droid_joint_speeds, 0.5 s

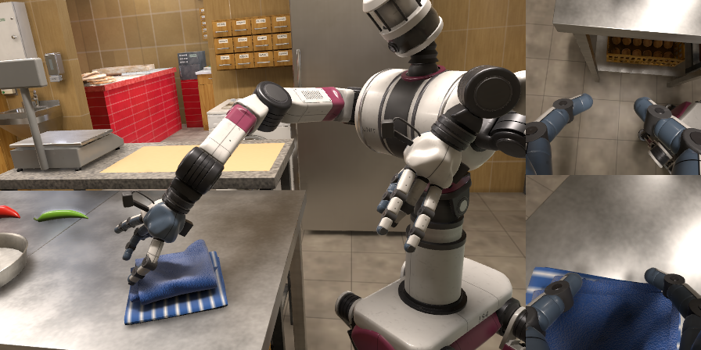R joints 115 -2 51 43 87 55 -29, 863 -105 30, 64 -23 -74, -18 -97 14, 60, tips 0 -40 145, 23 102 129, 0 38 147, -23 103 129. L joints 151 71 59 124 108 60 -85, 526 243 150, 40 -41 -82, -71 -71 0, 39, tips 0 29 145, 23 -103 129, 0 -28 147, -23 -102 129. Torso joints 151. Camera 1024 667 446, -50 -80 -32, -83 55 -8

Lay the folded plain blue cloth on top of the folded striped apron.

[0.30, 0.21, -0.04, 0.57, -0.03, 0.16, 0.34, 0.53, 0.000, 0.000, 0.000, 0.000, 0.000, 0.000, 0.000, 0.000, 0.000, 0.000, 0.000, 0.000, 0.00, 0.00, 0.00, 0.00, 0.00, 0.00, -0.01, 0.69, 0.000, 0.000, 0.000, 0.000, 0.000, 0.000, 0.000, 0.000, 0.000, 0.000, 0.000, 0.000, 0.000]
